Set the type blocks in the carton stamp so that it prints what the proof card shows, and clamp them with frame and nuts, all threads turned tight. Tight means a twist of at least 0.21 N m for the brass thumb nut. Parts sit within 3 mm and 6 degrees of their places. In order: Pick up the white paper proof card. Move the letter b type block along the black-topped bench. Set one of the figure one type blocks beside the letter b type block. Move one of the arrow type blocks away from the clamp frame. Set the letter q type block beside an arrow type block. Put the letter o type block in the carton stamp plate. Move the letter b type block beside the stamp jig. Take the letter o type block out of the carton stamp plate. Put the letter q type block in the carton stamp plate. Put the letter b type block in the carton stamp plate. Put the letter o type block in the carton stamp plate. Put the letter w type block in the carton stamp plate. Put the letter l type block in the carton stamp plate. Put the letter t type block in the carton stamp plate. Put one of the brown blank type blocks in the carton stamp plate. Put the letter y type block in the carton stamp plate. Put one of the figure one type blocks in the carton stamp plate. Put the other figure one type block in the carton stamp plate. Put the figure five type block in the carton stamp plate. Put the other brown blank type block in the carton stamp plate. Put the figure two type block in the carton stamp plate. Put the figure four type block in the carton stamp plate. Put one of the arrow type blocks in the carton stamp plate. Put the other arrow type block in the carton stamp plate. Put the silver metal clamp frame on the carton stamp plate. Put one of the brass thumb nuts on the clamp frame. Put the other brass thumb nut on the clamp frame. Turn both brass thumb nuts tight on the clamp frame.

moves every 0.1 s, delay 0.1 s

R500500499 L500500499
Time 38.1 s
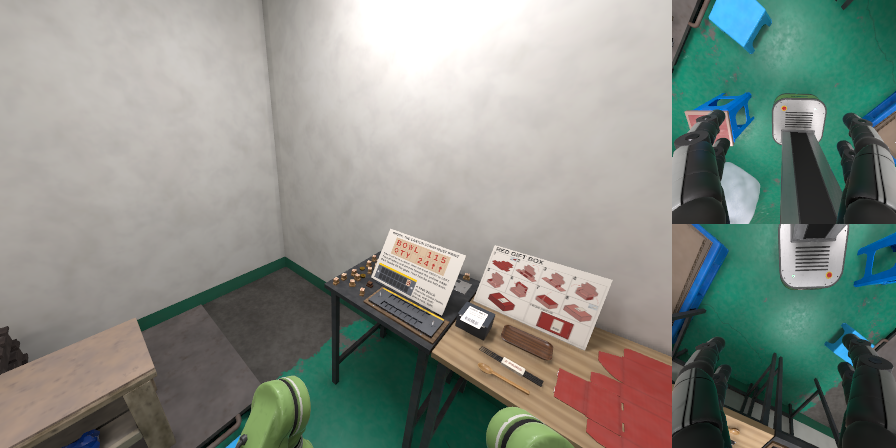C523 R557658291500600500401500515126t518426647i518574647m482574647r482426647e545624220 L475668312500600500599500485126t518574647i518426647m482426647r482574647e449628243 E508523

E500510
E500536
E500568
E500594
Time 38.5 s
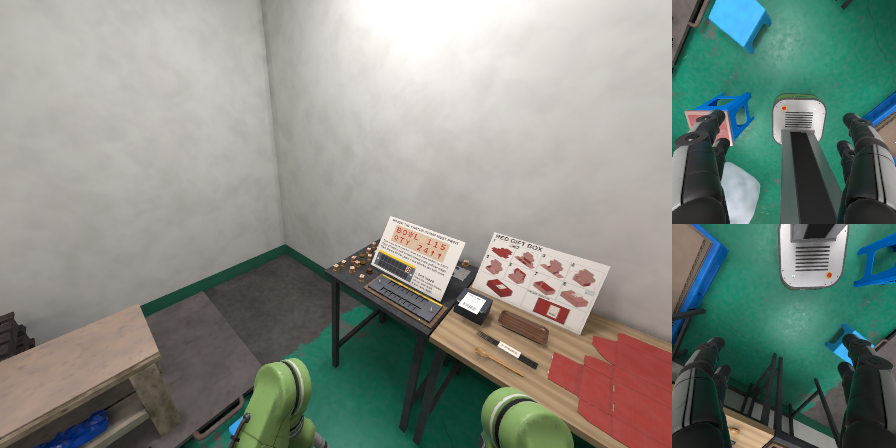C530 R557655292500600500401500515126t518426647i518574647m482574647r482426647e545620221 L475665312500600500599500485126t518574647i518426647m482426647r482574647e449625243 E508530

E500602
E500590
E500559
hold
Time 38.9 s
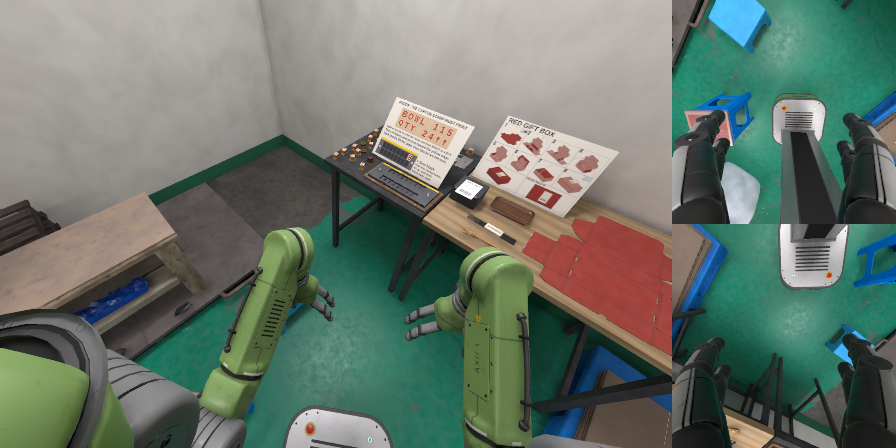C553 R557646296500600500401500515126t518426647i518574647m482574647r482426647e545611225 L476656317500600500599500485126t518574647i518426647m482426647r482574647e449616248 E508553

hold
hold
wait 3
R500499500 L500499500
R500495500e500495500 L500495500e500495500
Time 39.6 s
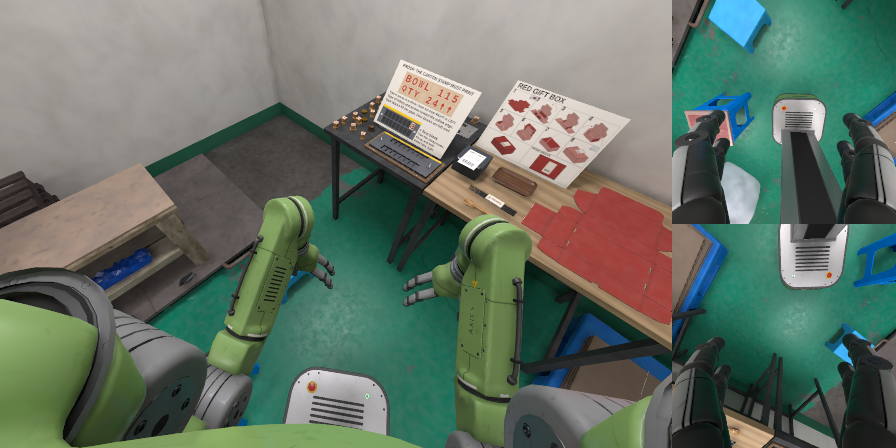C555 R557645297500600500401500515126t518426647i518574647m482574647r482426647e545610226 L476655317500600500599500485126t518574647i518426647m482426647r482574647e449615249 E508555

R500487499e500488500 L500488499e500488500
R499482499e500483500 L499482499e500483499
R499482499e500482500 L499481499e500482500
R500486499e500486500 L500486499e500486500
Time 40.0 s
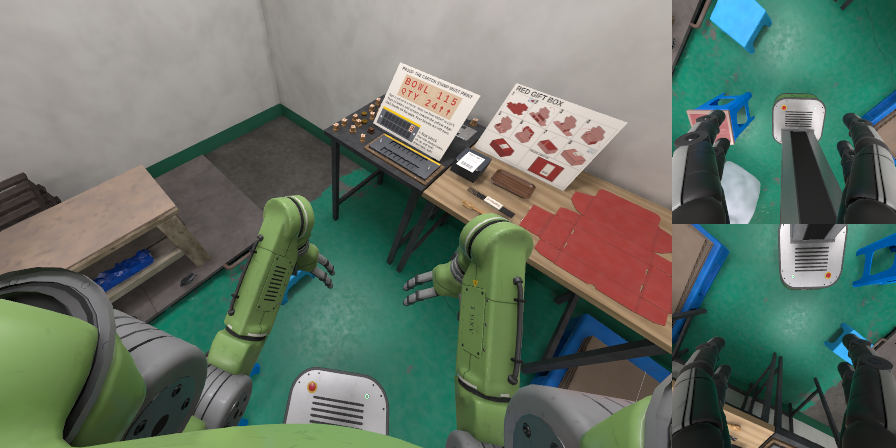C555 R557645297500600500401500515126t518426647i518574647m482574647r482426647e545609226 L475655318500600500599500485126t518574647i518426647m482426647r482574647e449614249 E508555

L500494499
hold
hold
hold
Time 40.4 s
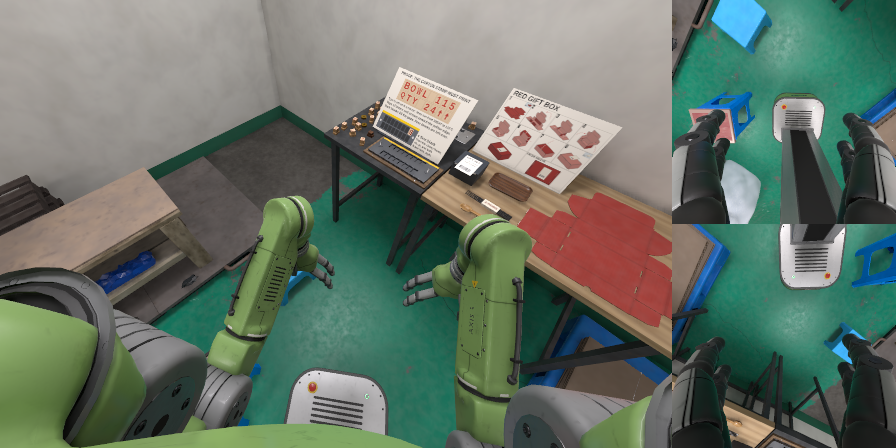C555 R557645297500600500401500515126t518426647i518574647m482574647r482426647e545610226 L475655317500600500599500485126t518574647i518426647m482426647r482574647e449615249 E508555

R502500513t500503500i500497500m500497500r500503500 L498495513500497500500
R504501528t500509500i500491500m500491500r500509500 L495490528500493500500
R507500544t500512500i500488500m500488500r500512500 L492486544500490500500
R508498555t500510500i500489500m500489500r500511500 L490483554500488500500
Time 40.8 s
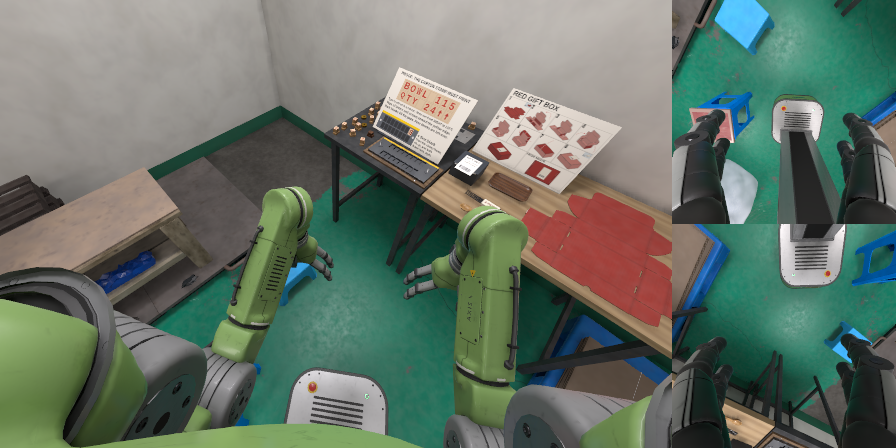C555 R559646305500600499401500515120t518432647i518568647m482568647r482432647e547610238 L474652326500600500600500491126t518574647i518426647m482426647r482574647e452612260 E508555

R507497561501498500500t500508500i500489500m500489500r500511500 L489481558501486500500
R502496561502495501500t500506500i500489500m500489500r500511500 L487481558501486500500
R492492557504488503500t500505500i500489500m500489500r500511500 L484480556501486500500
R482487553506480505500t500506500i500489500m500489500r500511500e502491545 L481479554502486500500e500480552
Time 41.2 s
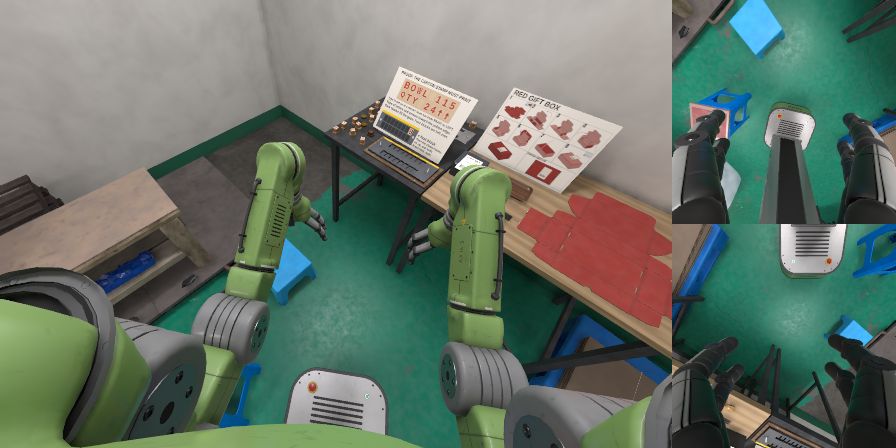C555 R560645330498600499400498509095t518443647i518554647m482554647r482446647e550608261 L469645350500600499599500512126t518574647i518426647m482426647r482574647e455604282 E508555

R474484548508474506500t500507500i500489500m500489500r500511500e499485537 L478480553502487500500e497474548
R468482546509470506500t500508500i500490500m500490500r500510500e497487536 L475481552502487500500
R466483545511469506500t500508500i500496500m500496500r500504500e495490535 L472481551502487500500
R465483546511469506500t500509500i500496500m500496500r500504500 L470482551502487500500
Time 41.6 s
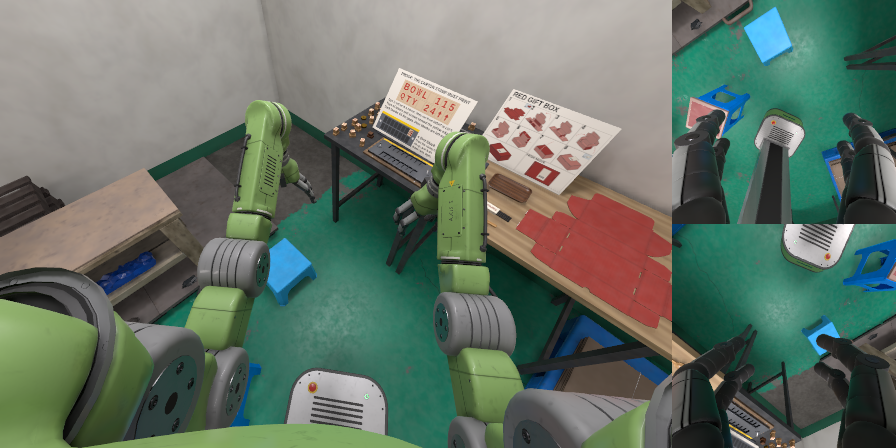C555 R549639352489599506405491469075t518451647i518542647m482542647r482458647e550603278 L460637374500600499595500532126t518574647i518426647m482426647r482574647e453594304 E508555

R467482545512469505500t500509500 L471481550502488500500
R469484542512471505500t500503499i500488498m500488498r500512498 L473483547502489501500
R476487532510478504500t500501500i500499500m500499500r500501500 L479486536502490501500
R483490520508485502500t500501500i500501500m500501500r500499500 L485489523502493500500
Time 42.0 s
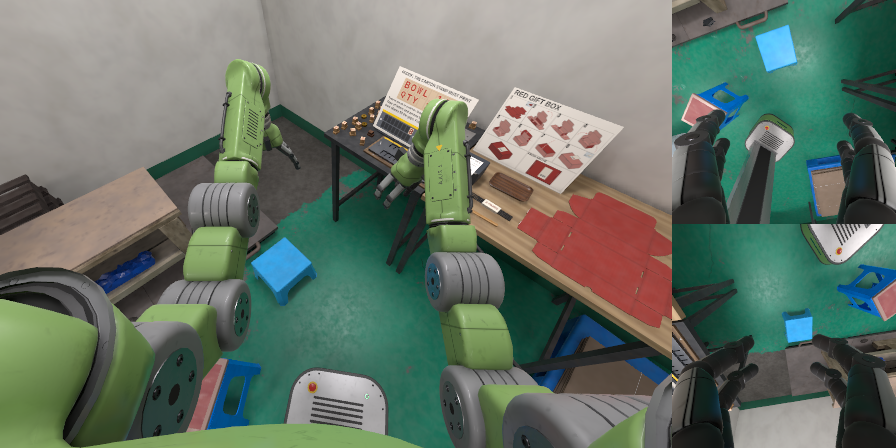C555 R535632371478597512428492431060t518459647i518535646m482535646r482465646e548596290 L448629395500600498588501548126t518574647i518426647m482426647r482574647e448581321 E508555

R492494508506493501500 L493494509
R498497500503498501500 L499497500
hold
hold
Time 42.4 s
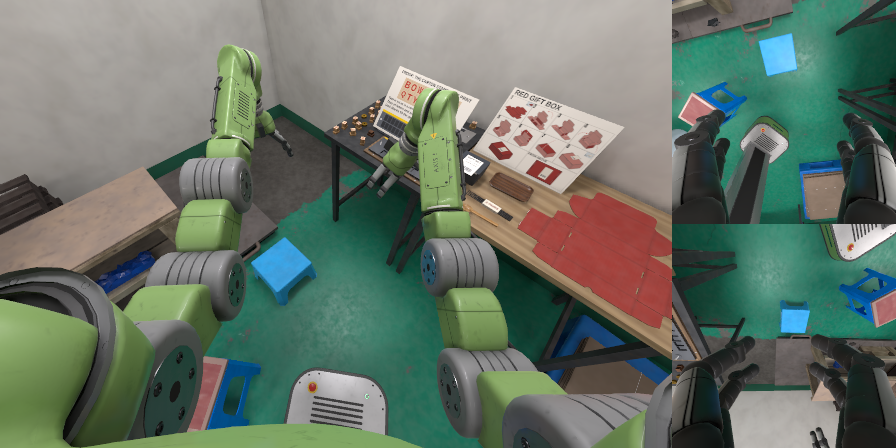C555 R532630376475596516436496424062t518460647i518538647m482538647r482461647e547595292 L445628400500600499586500552126t518574647i518426647m482426647r482574647e447579324 E508555

L501500499
hold
hold
hold
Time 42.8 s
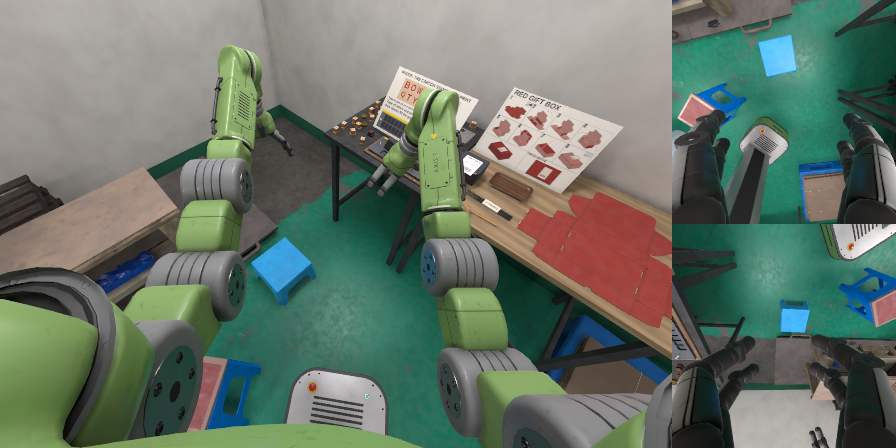C555 R532631376475595516436496424062t518461647i518539647m482539647r482461647e547596292 L445628400500600500586500552126t518574647i518426647m482426647r482574647e447579324 E508555

hold
hold
R501499497 L501498496
R502499497 L501498495
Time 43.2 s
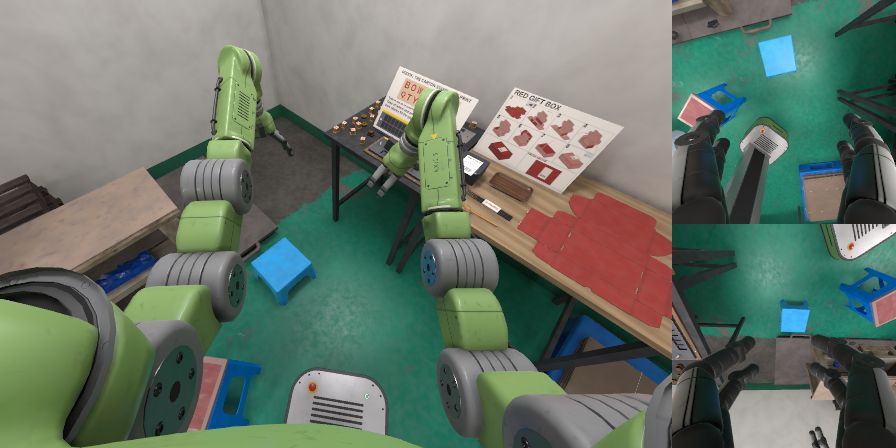C555 R532630376475595516436496424062t518461647i518539647m482539647r482461647e547596292 L445628400500600500586500551126t518574647i518426647m482426647r482574647e447580324 E508555

L501498496
R501499498
hold
hold
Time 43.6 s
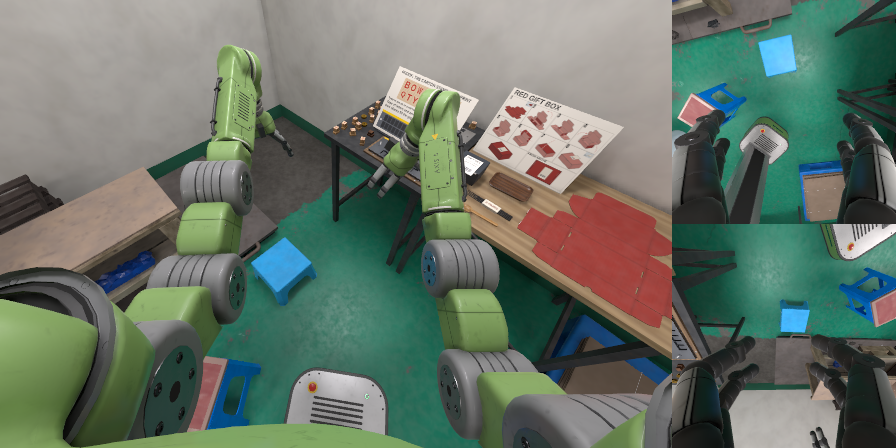C555 R532630375475595516436496424062t518461647i518539647m482539647r482461647e547596292 L445627400500600500586500551126t518574647i518426647m482426647r482574647e447580323 E508555

hold
B501500500
B504500499
B507501498
B511501498
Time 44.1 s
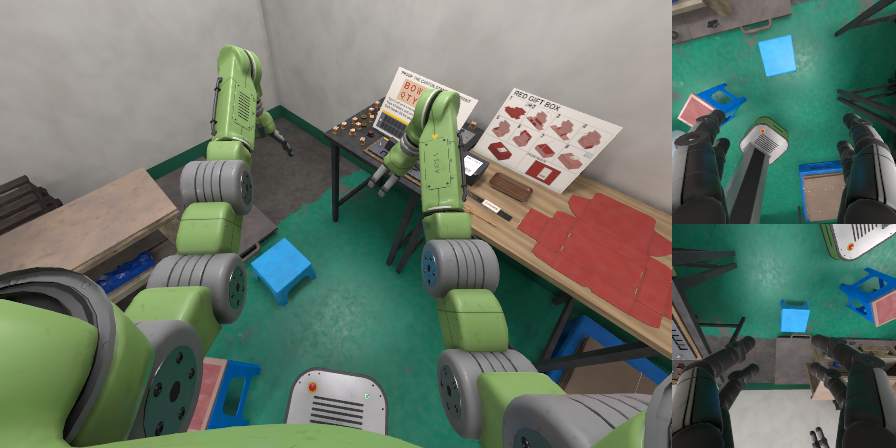C555 R532630376475595516436496424062t518461647i518539647m482539647r482461647e547596292 L445627400500600500586500551126t518574647i518426647m482426647r482574647e447580324 E508555

B514501497
B517501496
B520501495
B523501495
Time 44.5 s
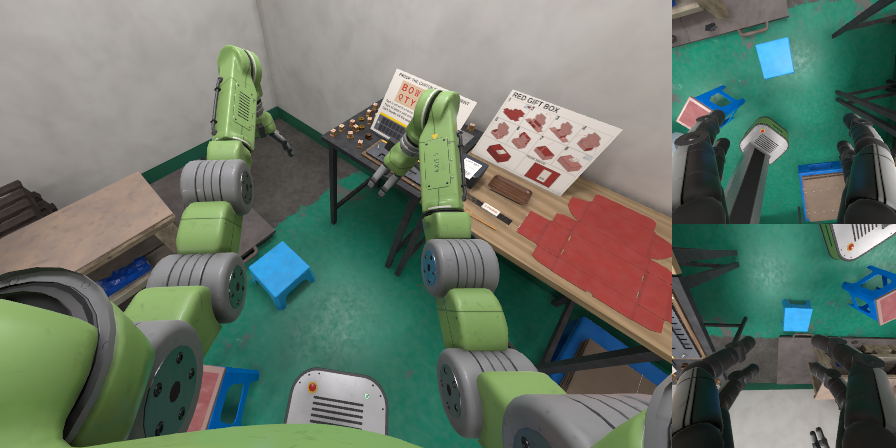C555 R532630376475595516436496424062t518461647i518539647m482539647r482461647e548596292 L445627400500600500586500551126t518574647i518426647m482426647r482574647e447580324 E508555

B526502495
B529502494
B531502493
B534502492
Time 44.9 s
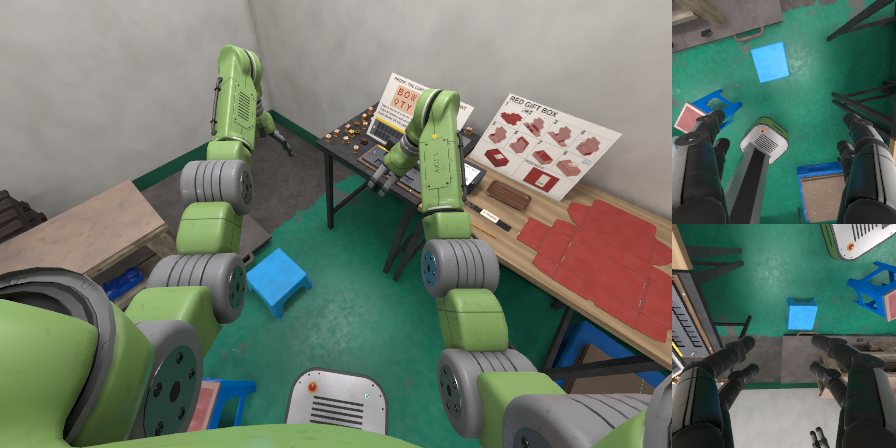C555 R532630376475595516436496424062t518461647i518539647m482539647r482461647e547596292 L445627400500600500586500551126t518574647i518426647m482426647r482574647e447580324 E508555

B536502492
B539502492
R501499498 B541502491
B543502490
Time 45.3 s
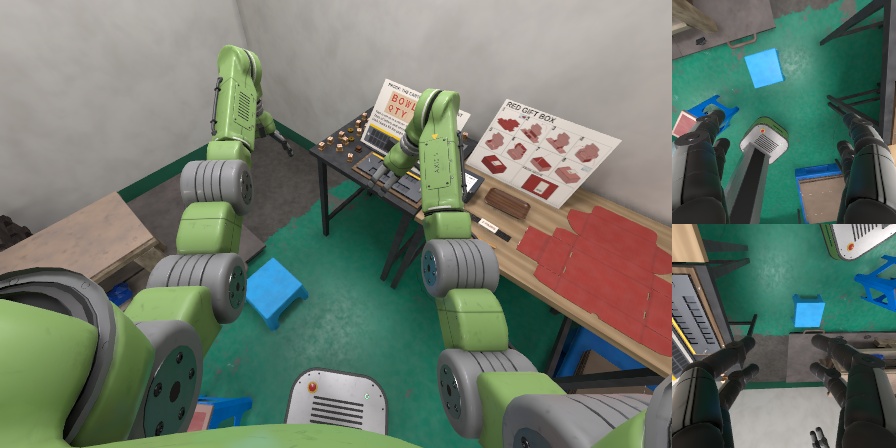C555 R532630376475595516436496424062t518461647i518539647m482539647r482461647e547596290 L445627400500600500586500551126t518574647i518426647m482426647r482574647e447580321 E508555

B544503490
B546503490
B548503489
B549502489
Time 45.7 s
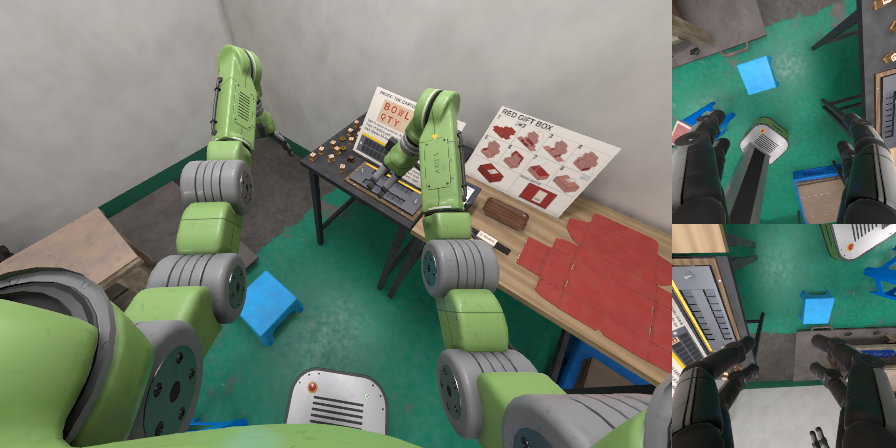C555 R532630375475595516436496424062t518461647i518539647m482539647r482461647e548596292 L445627400500600500586500551126t518574647i518426647m482426647r482574647e447580324 E508555

B550503489
B551503489
B551503488
B552503488
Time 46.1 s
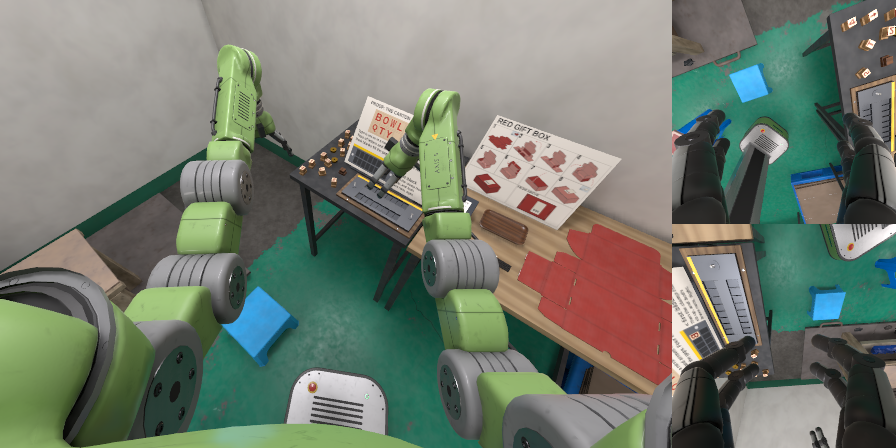C555 R532630375475595516436496424062t518461647i518539647m482539647r482461647e547596289 L445627400500600500586500551126t518574647i518426647m482426647r482574647e446580320 E508555

B552503489
B552503489
B552503488
B552503488
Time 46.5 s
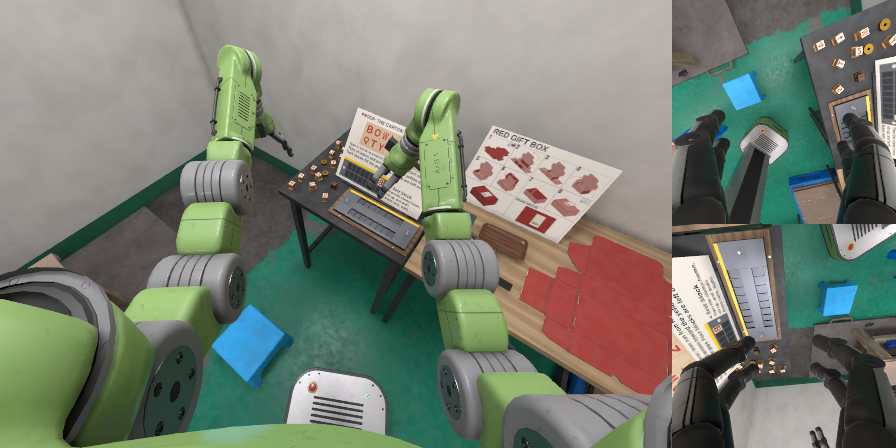C555 R532630375475595516436496424062t518461647i518539647m482539647r482461647e547596289 L445627400500600500586500551126t518574647i518426647m482426647r482574647e446580320 E508555

B551503489
B550503489
B549502489
B548502489
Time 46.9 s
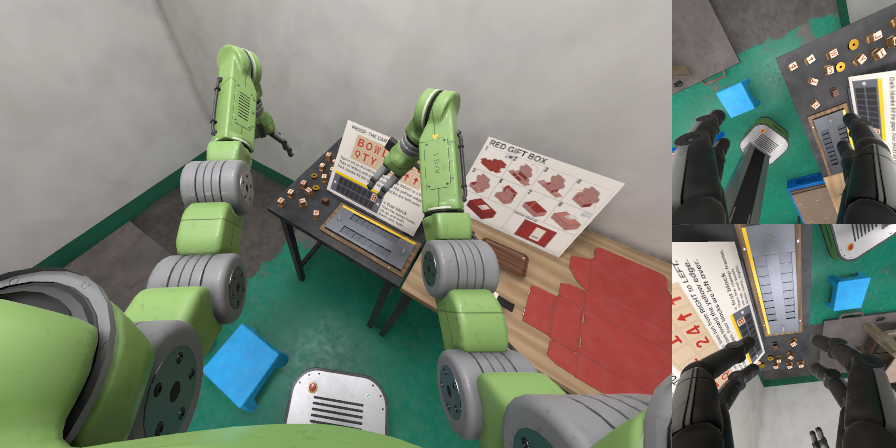C555 R532630375475595516436496424062t518461647i518539647m482539647r482461647e548596291 L445627399500600500586500551126t518574647i518426647m482426647r482574647e447580323 E508555

B547503490
B545503490
B543502491
B541502491
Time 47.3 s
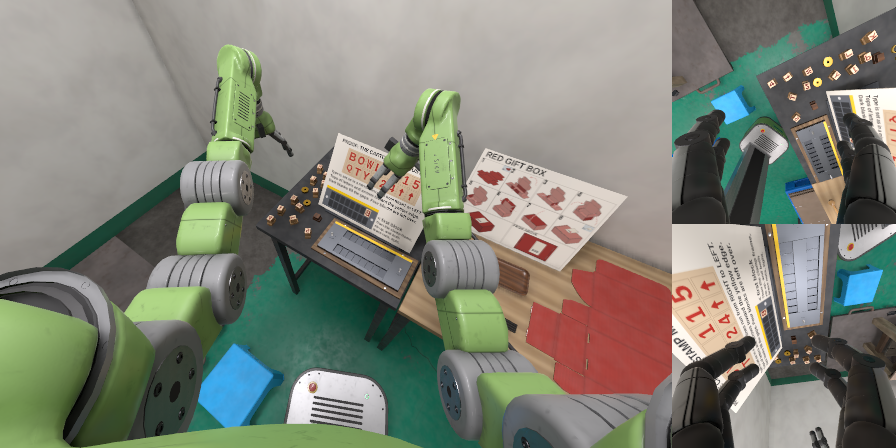C555 R532630375475595516436496424062t518461647i518539647m482539647r482461647e547596289 L445627399500600500586500551126t518574647i518426647m482426647r482574647e446580320 E508555

B539502491
B537502492
B534502493
B532502493
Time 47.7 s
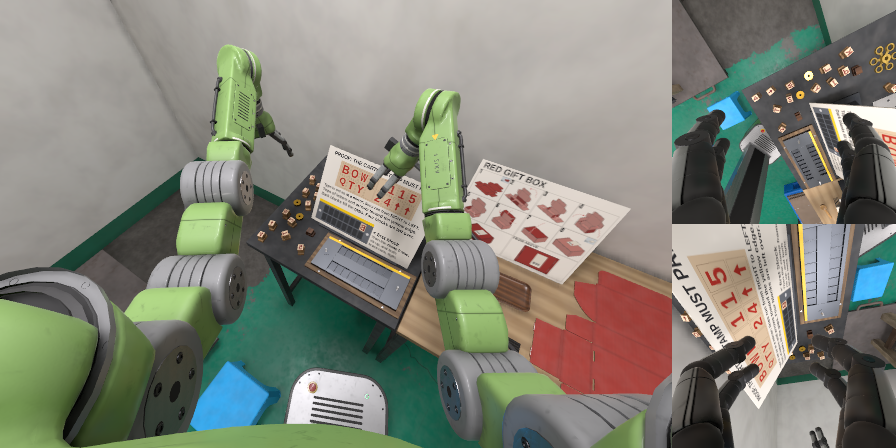C555 R532630375475595516436496424062t518461647i518539647m482539647r482461647e547596291 L445627399500600500586500551126t518574647i518426647m482426647r482574647e447580323 E508555

B529502493
B526502494
B523502495
B521501495
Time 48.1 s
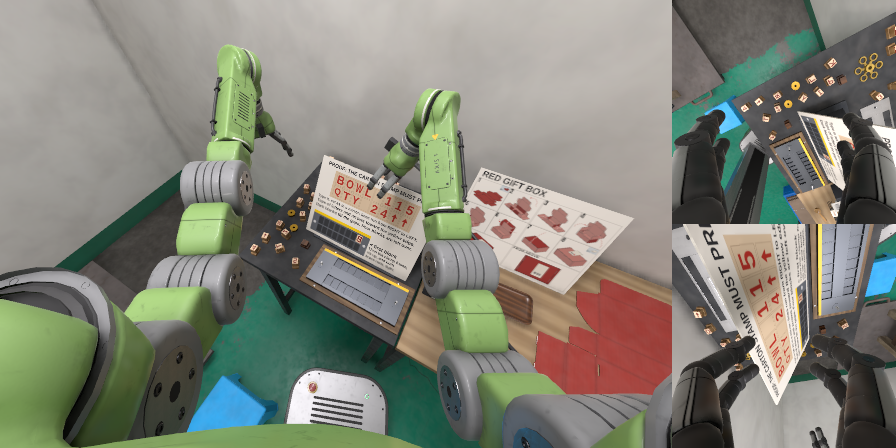C555 R532630375475595516436496424062t518461647i518539647m482539647r482461647e547596291 L445627399500600500586500551126t518574647i518426647m482426647r482574647e447580322 E508555

B518501496
B514501497
B511501498
B508500498
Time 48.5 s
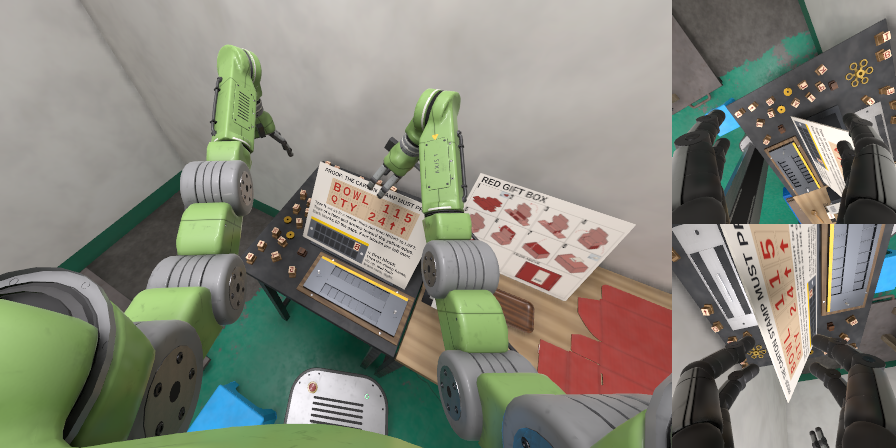C555 R532630375475595516436496424062t518461647i518539647m482539647r482461647e547596291 L445627399500600500586500551126t518574647i518426647m482426647r482574647e447580322 E508555

B505500499
hold
hold
R500505501498500502500t500501500i500499500m500499500r500501500
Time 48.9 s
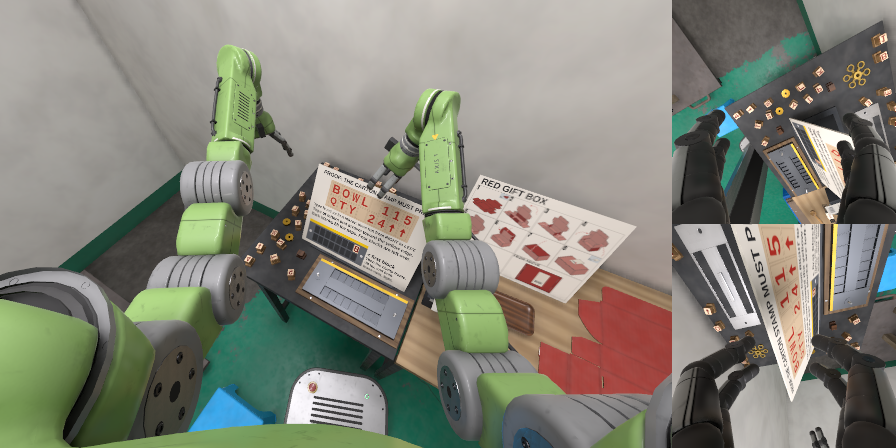C555 R532630375475595516436496424062t518461647i518539647m482539647r482461647e547596291 L445627399500600500586500551126t518574647i518426647m482426647r482574647e447580323 E508555

R499513506496499503500t500507500i500493500m500493500r500507500
R497521510495498505500t500512500i500488500m500488500r500512500
R496525510494498506500t500512500i500488500m500488500r500512500
R497522507495499505500t500513500i500488500m500488500r500512500
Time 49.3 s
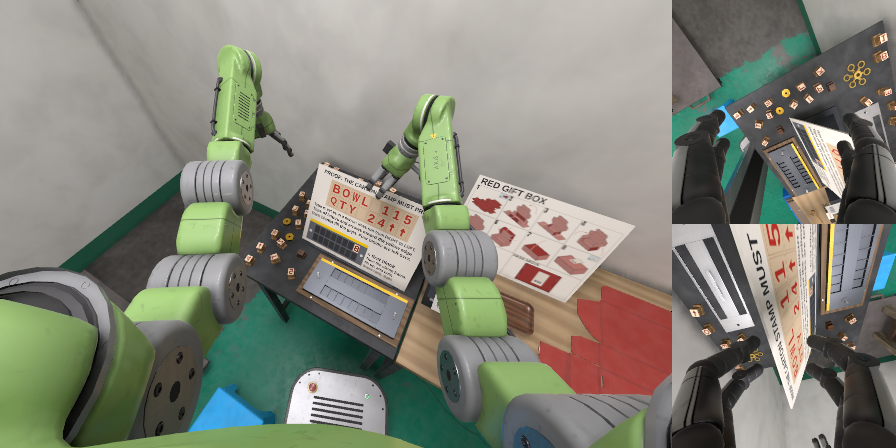C555 R531637379469595509438487423047t518469647i518531647m482531647r482469647e548595296 L445627400500600500586500551126t518574647i518426647m482426647r482574647e447580324 E508555

R497516504496499504500t500506500i500495500m500495500r500506500
R496511500497499503500t500509498i500488497m500488497r500512497
R497508498498499503500t500503500i500498500m500498500r500502500
R499504498t500504500i500495500m500495500r500504500
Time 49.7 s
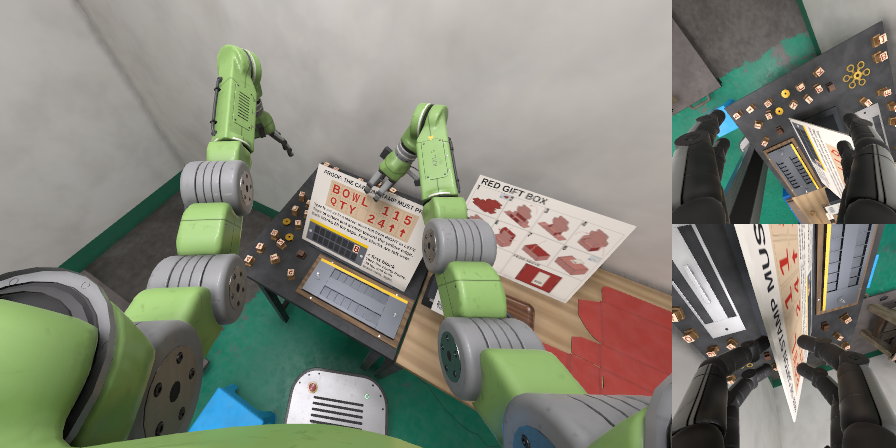C555 R529645380463593501440478423023t518481646i518519645m482519645r482481645e549594302 L445627399500600500586500551126t518574647i518426647m482426647r482574647e447580323 E508555

R500501499t500509497i500488496m500488496r500512496
Rt500501500i500499500m500499500r500501500
Rt500505498i500493498m500493498r500507498
Rt500496502i500505503m500505503r500495503
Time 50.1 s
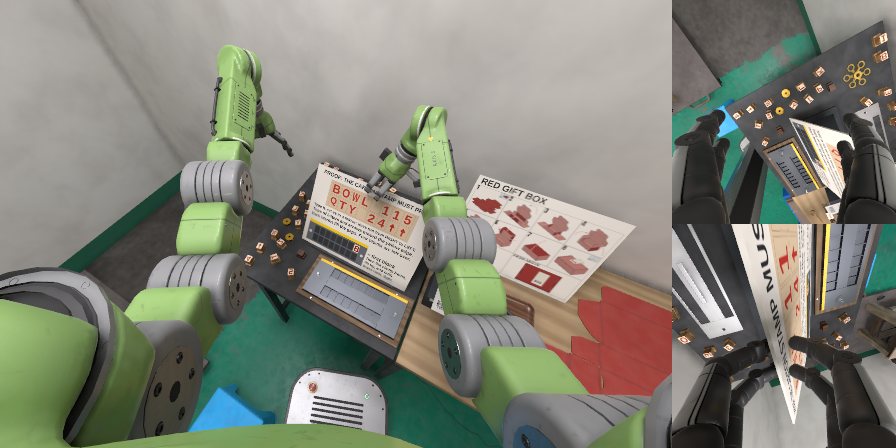C555 R529645380463593501441477423014t518485645i518515645m482515645r482485645e549594302 L445627399500600500586500551126t518574647i518426647m482426647r482574647e447580323 E508555

Ri500503502m500503502r500497502
hold
R501499499
hold
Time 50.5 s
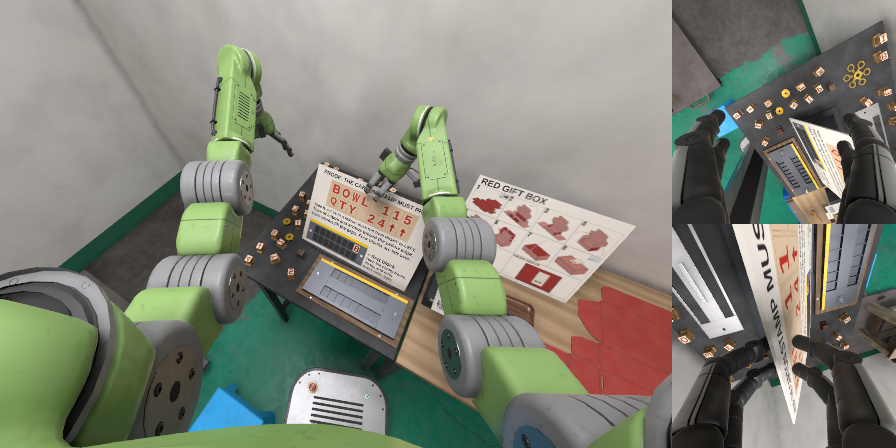C555 R529645381463593501441477423019t518482647i518517647m482517647r482483647e549594302 L445627399500600500586500551126t518574647i518426647m482426647r482574647e447580323 E508555

hold
hold
R500499498t500505500i500495500m500495500r500505500
hold
Rt500505500i500494500m500494500r500506500
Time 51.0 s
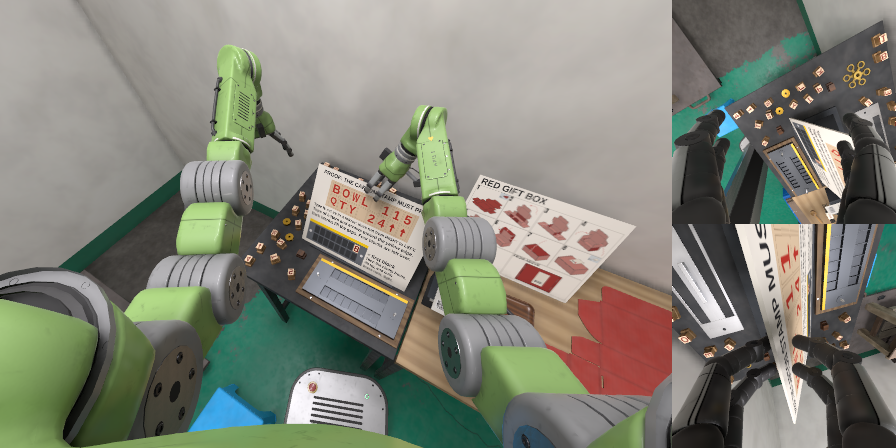C555 R529645381463593501441477423013t518486647i518515647m482515647r482485647e549594302 L445627399500600500586500551126t518574647i518426647m482426647r482574647e447580323 E508555

Rt500505500i500494500m500494500r500506500
Rt500505500i500494500m500494500r500506500
Rt500505500i500494500m500494500r500506500
Rt500505500i500497500m500499500r500506500
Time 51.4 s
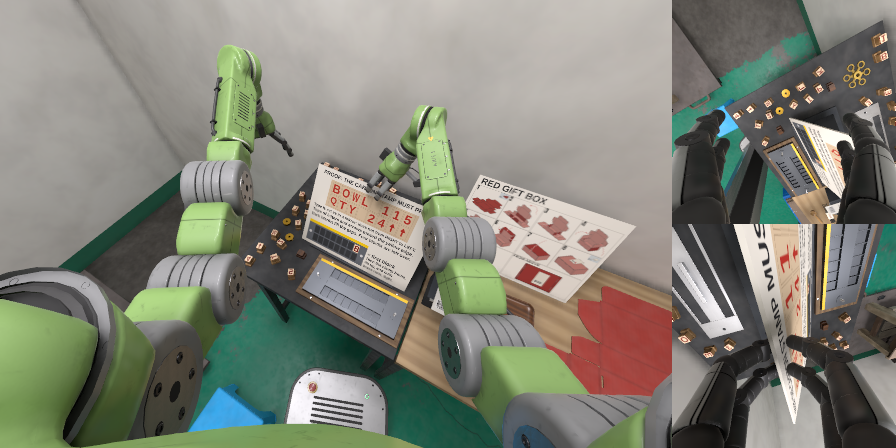C555 R529645381463593501441477423003t518491647i518509647m482510647r482491647e549594302 L445627399500600500586500551126t518574647i518426647m482426647r482574647e447580323 E508555

Rt500506497i500491496m500491496r500509496
Rt500515491i500476486m500476486r500523486
Rt500524484i500464475m500464475r500534475
R499497495502500499500t500526483i500462473m500462473r500537473
R496493489505500497500t500525484i500464474m500464475r500536474
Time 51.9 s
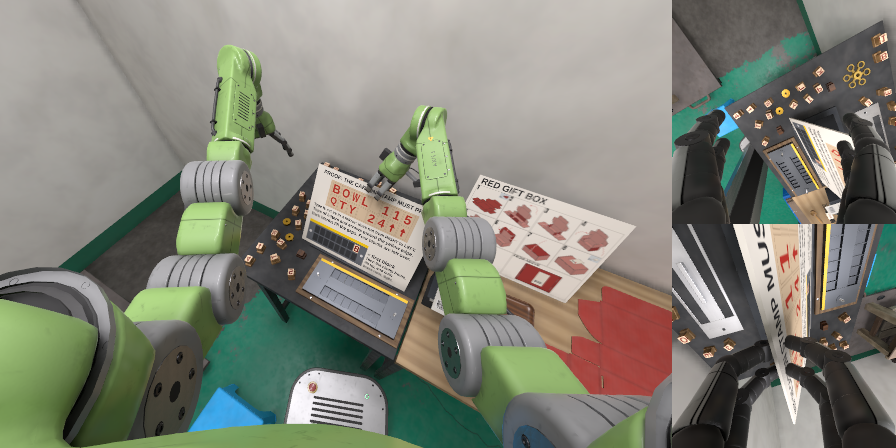C555 R529646381463593501441477423000t518493646i518507646m482508646r482493646e549594302 L445627399500600500586500551126t518574647i518426647m482426647r482574647e447580323 E508555

R490489481508500496500i500464475
R485486473510500494500m500465476
R482485467512500492500
R480486465513500492500
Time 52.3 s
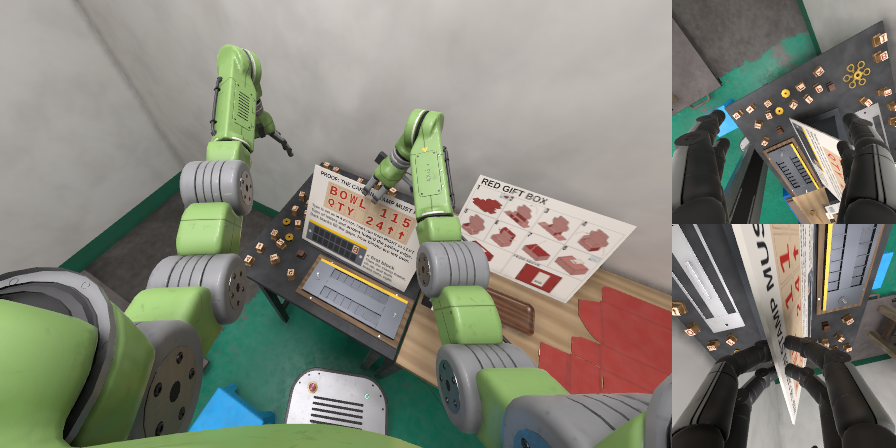C555 R524641372470595514439492421000t518493646i518507646m482507645r482493646e544604286 L445627399500600500586500551126t518574647i518426647m482426647r482574647e447580323 E508555

R480486466512500493500
R481483468512500493500
R487472476509500494500
R495457487
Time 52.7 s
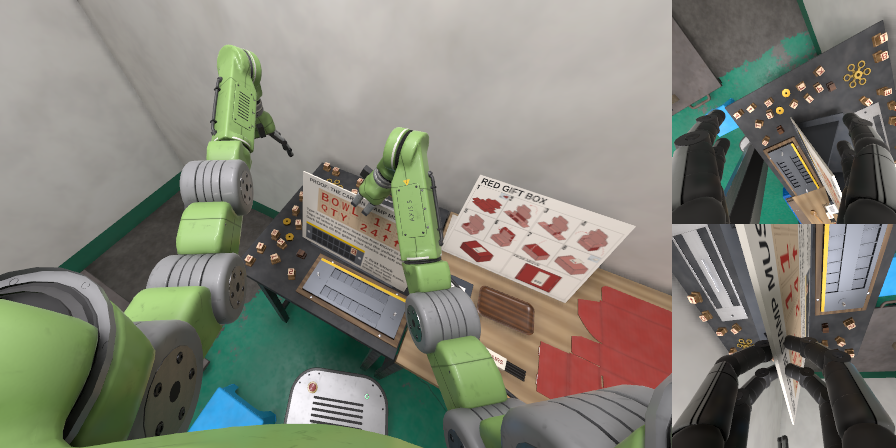C555 R516634359481593531439513422000t518493646i518507646m482507645r482493646e540610271 L445627400500600500586500551126t518574647i518426647m482426647r482574647e447580324 E508555

R500451490501499500500
R503454484
R505463479
R505475478
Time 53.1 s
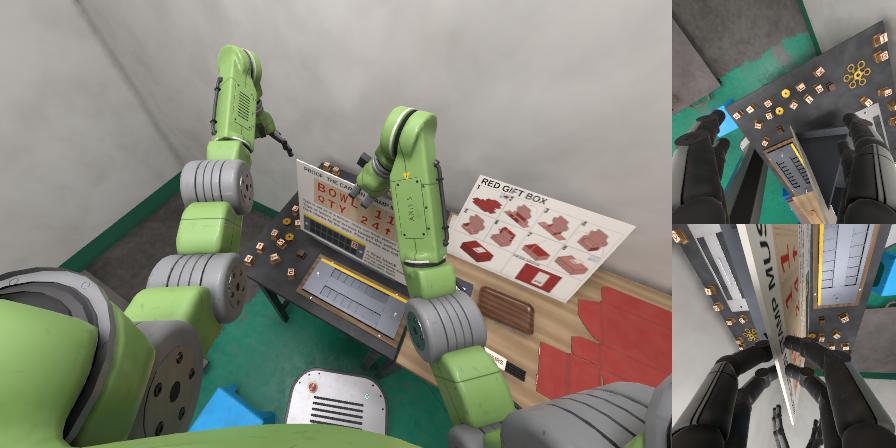C555 R516616353481593533440516422000t518493646i518507646m482507645r482493646e540602269 L445627399500600500586500551126t518574647i518426647m482426647r482574647e447580323 E508555

R503485484
R501493492
hold
R501498499
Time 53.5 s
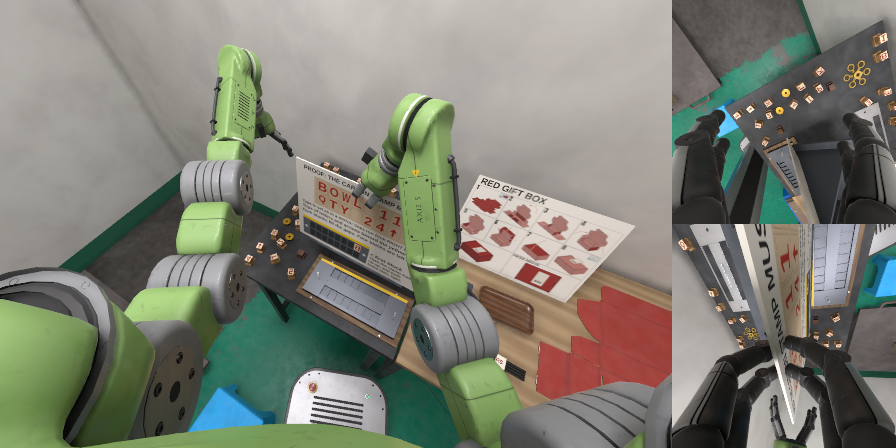C555 R516612349482593532440515422000t518493646i518507646m482507645r482493646e540600268 L445627400500600500586500551126t518574647i518426647m482426647r482574647e447580324 E508555

hold
B500500497
B501500490
B501501480
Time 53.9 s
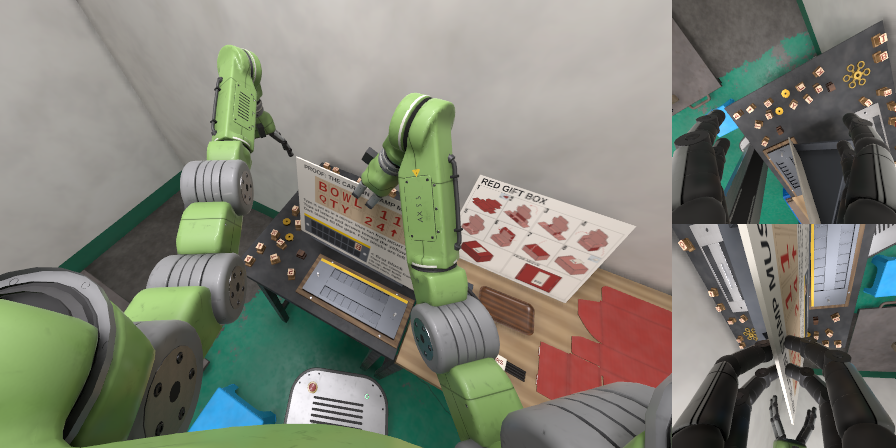C555 R516612349482593532440515422000t518493646i518507646m482507645r482493646e541600267 L445627399500600500586500551126t518574647i518426647m482426647r482574647e448580323 E508555

B501501469
B501501458
B501501449
B501502441
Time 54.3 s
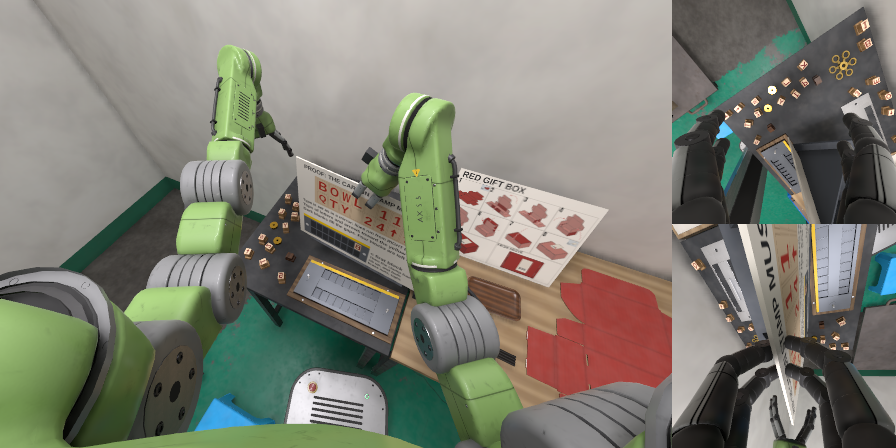C555 R517612349482593532440515422000t518493646i518507646m482507645r482493646e541600268 L445627400500600500586500551126t518574647i518426647m482426647r482574647e448580323 E508555

B502502434
R501497497501500499500 B502502429
B502502426
R501498498 B502502423
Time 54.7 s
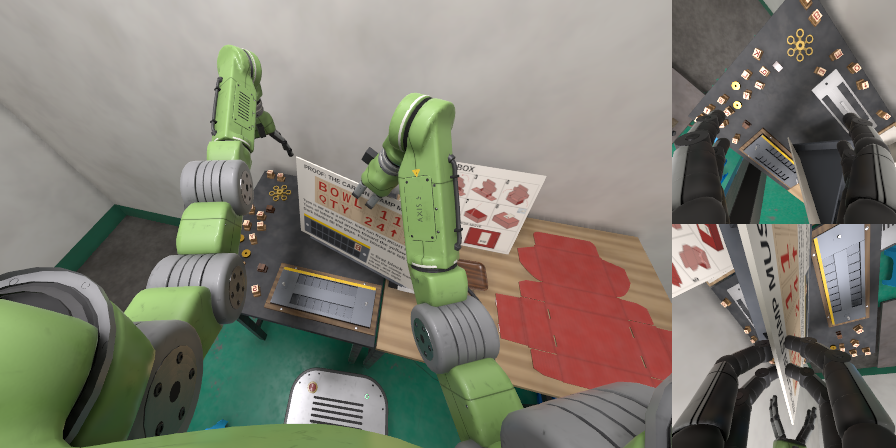C555 R517612349482593533440516422000t518493646i518507646m482507645r482493646e541600266 L445627400500600500586500551126t518574647i518426647m482426647r482574647e450580325 E508555

Ri500464476m500465477r500537473 B502502421
B502502423
B502502425
B502502429
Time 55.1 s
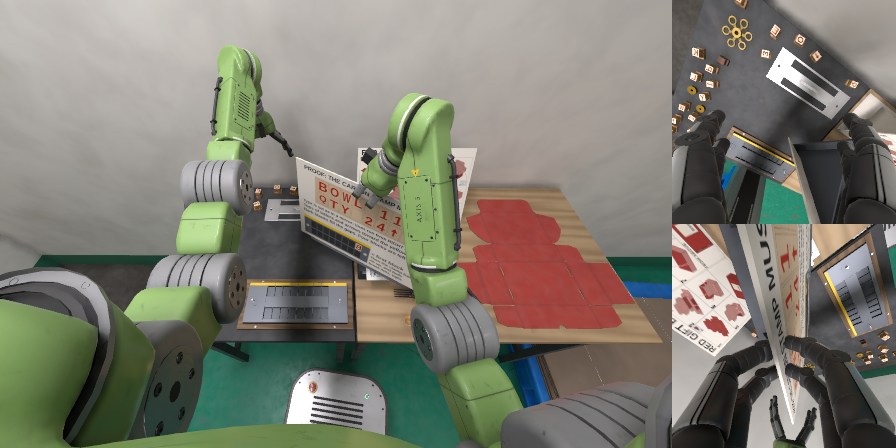C555 R516612349482593532440516422000t518493646i518507646m482507646r482493646e540600267 L445627399500600500586500551126t518574647i518426647m482426647r482574647e447580323 E508555

B501502434
B501502441
B501501449
B501501459
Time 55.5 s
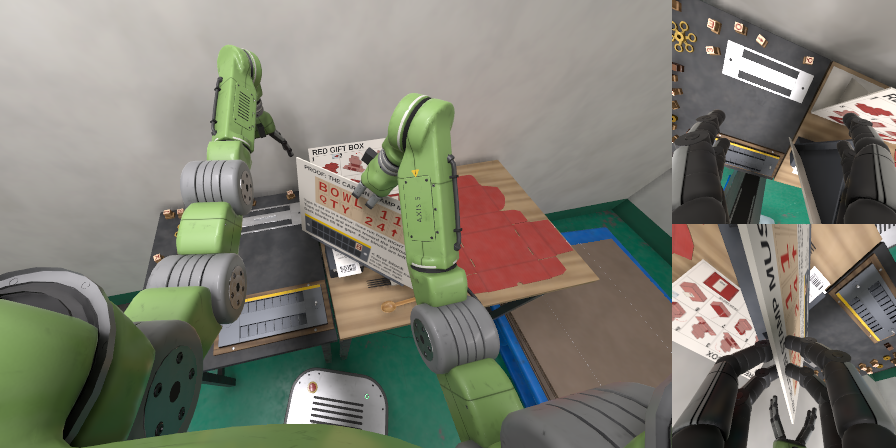C555 R516612349482593533440516422000t518493646i518507646m482507646r482493646e540600267 L445627399500600500586500551126t518574647i518426647m482426647r482574647e449580324 E508555

B501501468
B501501479
B501500490
hold
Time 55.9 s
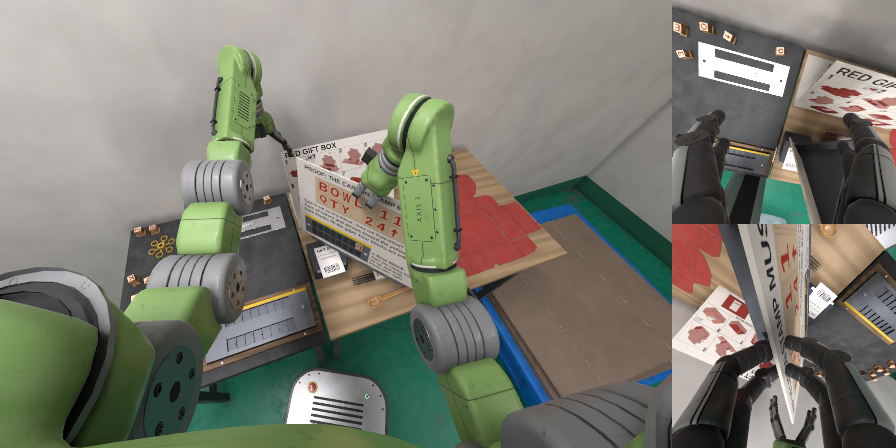C555 R516612349482593532440516422000t518493646i518507646m482507646r482493646e540600268 L445627400500600500586500551126t518574647i518426647m482426647r482574647e447580323 E508555

hold
hold
hold
hold
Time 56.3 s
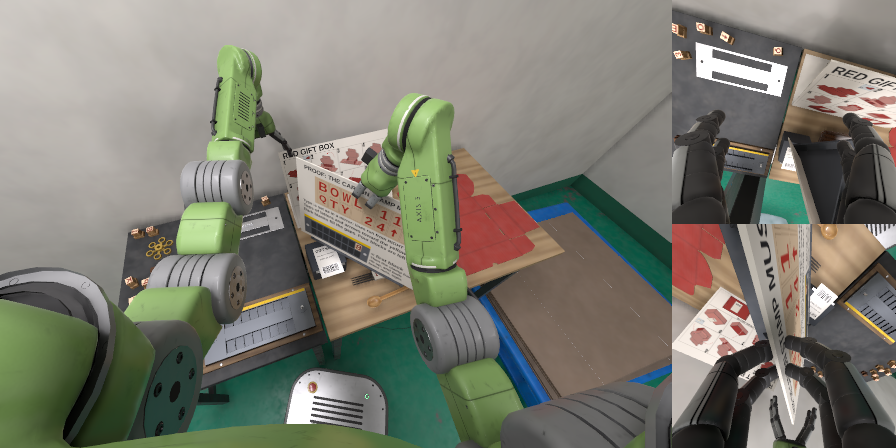C555 R516612349482593532440516422000t518493646i518507646m482507646r482493646e540600268 L445627400500600500586500551126t518574647i518426647m482426647r482574647e447580323 E508555

hold
R514498500500503500500e504502503 L496499494500499500500t500496500i500504500m500504500r500496500
R529498501500507500500e508503503 L490499489500498500500t500490500i500510500m500510500r500490500
R542497503501510499500e512502502 L486500484500497500500t500488500i500512500m500512500r500488500
